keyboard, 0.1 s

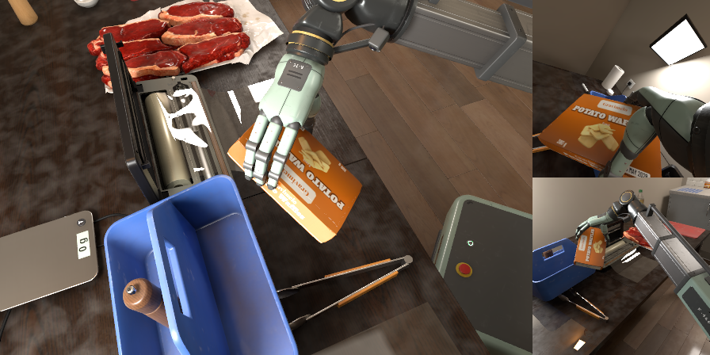R -6 480 370, -16 96 -23, -43 -28 -86, 96, tips 17 -23 118, 21 112 120, 4 111 122, -13 114 117. Camera 765, -6 82 57, 100 8 0

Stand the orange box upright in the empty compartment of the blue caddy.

> a12 r5 s14 i4 q2 j5
